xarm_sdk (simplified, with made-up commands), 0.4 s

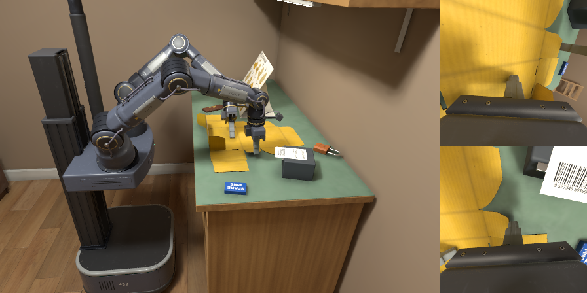R 615 -184 37, 7 -1 -100, 0 -100 1, 0. L 543 -5 16, 1 -65 -76, -1 -76 65, 0. Base. Camera 356 -1160 626, 10 86 -50, 99 -10 2
right.set_servo_cartesian([614.8, -183.9, 37.1, 179.5, -3.9, 0.1])
right.set_gripper_position(0)
left.set_servo_cartesian([542.8, -5.3, 16.2, 139.5, -0.7, -0.2])
left.set_gripper_position(0)
base.move(0.0, 0.0, 0.0)

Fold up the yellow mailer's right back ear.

right.set_servo_cartesian([614.2, -144.1, 68.8, 181.0, -4.0, 0.5])
left.set_servo_cartesian([539.7, -6.6, 8.3, 140.0, 0.0, -0.5])
base.move(0.1, 0.3, 0.0)
